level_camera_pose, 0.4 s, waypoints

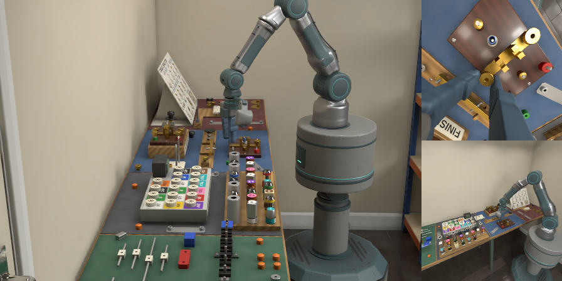R 77 811 2422, 0 100 0, 47 0 -88, 24. Base. Camera 1626, 0 32 95, 100 1 0
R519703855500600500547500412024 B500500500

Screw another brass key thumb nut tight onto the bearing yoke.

R519705855500600500546500411016
